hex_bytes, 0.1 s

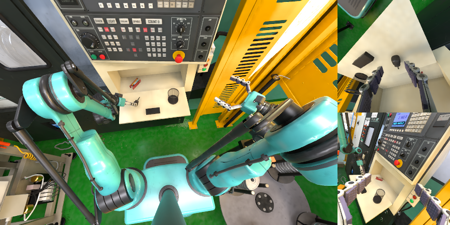R 245 489 373, -76 7 64, 62 -22 75, 116. L -270 806 479, 31 87 39, -92 17 34, 63. Camera 1713, 0 89 45, 100 0 0

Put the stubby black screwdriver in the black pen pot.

7FE8028038008008000007F581D8868008008007F9
